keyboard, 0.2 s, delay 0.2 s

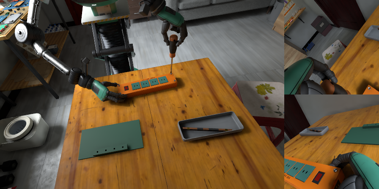R -162 532 477, 76 55 34, 40 1 -92, 68, tips 15 7 125, 24 91 125, 6 90 125, -10 43 56, -22 42 51. L 93 336 549, 3 100 5, -98 2 18, 24, tips 16 -28 124, 23 -65 125, 6 -67 126, -10 -43 56, -21 -38 54. Base. Camera 1237, -8 77 64, 99 10 0

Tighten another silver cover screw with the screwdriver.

R> x15 L> q6 x15
